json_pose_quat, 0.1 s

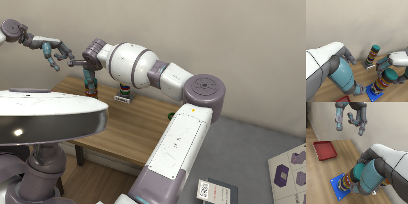R 651 362 166, 0 -1 -100, 62 78 -1, 49, tips 22 22 153, 29 92 154, 5 91 154. L 652 529 218, 3 -71 -70, -100 -3 -1, 50, tips 21 -10 154, 21 -106 155, 8 -54 93. Camera 16 -301 792, 71 36 -61, 53 -84 12
{"right": {"position": [0.651, 0.362, 0.166], "rotation": [0.004, 0.329, 0.944, -0.006], "gripper": 0.049, "thumb": [0.022, 0.022, 0.153], "index": [0.029, 0.092, 0.154], "middle": [0.005, 0.091, 0.154]}, "left": {"position": [0.652, 0.529, 0.218], "rotation": [0.266, 0.661, -0.644, 0.279], "gripper": 0.050, "thumb": [0.021, -0.010, 0.154], "index": [0.021, -0.106, 0.155], "middle": [0.008, -0.054, 0.093]}}

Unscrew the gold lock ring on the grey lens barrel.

{"right": {"position": [0.650, 0.362, 0.168], "rotation": [-0.003, 0.173, 0.985, -0.002], "gripper": 0.034, "thumb": [0.024, 0.047, 0.148], "index": [0.029, 0.074, 0.150], "middle": [0.006, 0.081, 0.152]}, "left": {"position": [0.651, 0.529, 0.218], "middle": [0.008, -0.054, 0.092]}}
